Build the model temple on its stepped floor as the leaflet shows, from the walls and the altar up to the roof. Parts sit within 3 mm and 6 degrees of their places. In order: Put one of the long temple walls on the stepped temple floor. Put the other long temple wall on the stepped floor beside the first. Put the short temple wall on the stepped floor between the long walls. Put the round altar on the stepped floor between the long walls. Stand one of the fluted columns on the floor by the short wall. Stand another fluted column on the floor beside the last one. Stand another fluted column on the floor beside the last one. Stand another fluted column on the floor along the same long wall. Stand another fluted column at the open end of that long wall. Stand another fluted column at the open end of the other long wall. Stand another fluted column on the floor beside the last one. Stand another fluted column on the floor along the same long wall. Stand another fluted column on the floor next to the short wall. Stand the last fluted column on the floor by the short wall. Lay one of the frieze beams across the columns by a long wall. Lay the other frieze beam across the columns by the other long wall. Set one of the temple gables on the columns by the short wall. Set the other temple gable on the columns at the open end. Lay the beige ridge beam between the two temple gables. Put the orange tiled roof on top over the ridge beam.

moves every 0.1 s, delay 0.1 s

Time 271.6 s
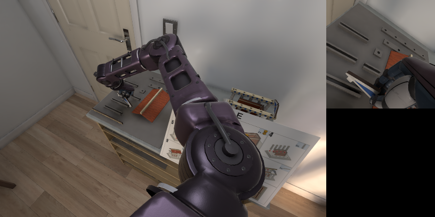C550 R453634377480597489564521574004t513530605i520547605m506546606r491533554l482533549e502558344 E444550

R558486503495517510500
R559487502496517508500
R559489501497516507500
R559490501498516506500
R559492499499516505500
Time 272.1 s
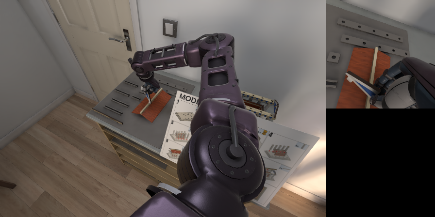C550 R482628379462592492578537551004t513530605i520547605m506546606r491533554l482533549e536557343 E444550

R560492499500516503500
R559493498500516502500
R557494497500516500500
R555495496500515499500
R557495496500515498500
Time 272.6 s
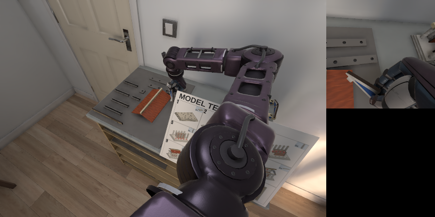C550 R512624379457590504587541527004t513530605i520547605m506546606r491533554l482533549e561560331 E444550

R558495495499516496500
R557495495499517495500
R556496495498517494500e513478485
R556496495497517492500e509474488
R555496495496517491500e502475495
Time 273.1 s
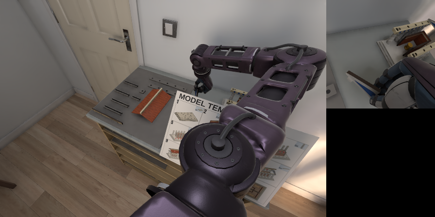C550 R543622377466593513594534500004t513530605i520547605m506546606r491533554l482533549e574554320 E444550

R553495496495516490500e497476499
R550495497494516489500e492479504
R547495498493516489500e487484510
R541496500492515489500e484491514
R538497502492514489500e482498517
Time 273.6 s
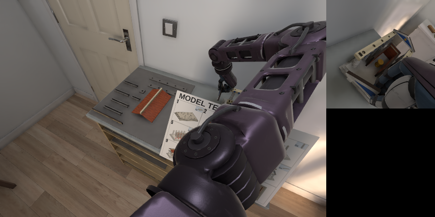C550 R570619375487599510594516470004t513530605i520547605m506546606r491533554l482533549e572542320 E444550

R531501502492512491500e481505519
R523506502494509493500e482509518
R515507501496506495500e486510514
R506504500498503497500
hold
